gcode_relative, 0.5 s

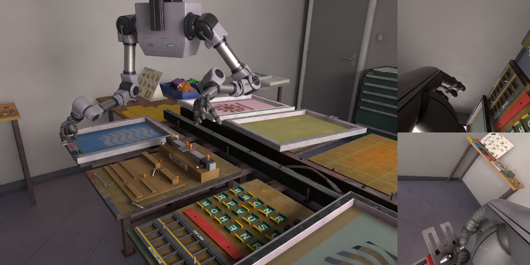R 370 -405 39, 0 2 -100, 1 -100 -2, 0, tips 14 36 108, 22 55 109, 5 44 67, -11 41 59, -27 38 54. L 427 413 282, 42 53 -74, -90 36 -26, 96, tips 15 12 123, 26 -105 124, 5 -106 125, -16 -106 122, -40 -102 103. Base. Camera 1434 855 668, -84 -40 -36, -43 90 0

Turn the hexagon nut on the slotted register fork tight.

T1 G91 G1 X-0.7 Y1.2 Z0.2 A-0.4 B0.0 C-10.1 S0.0
T1 M100 (thumb) -0.7 -1.2 0.6
T1 M100 (index) -1.0 -0.8 0.1
T1 M100 (middle) 0.0 1.1 -2.4
T1 M100 (ring) -0.1 0.9 -1.6
T1 M100 (little) -0.1 0.9 -1.3
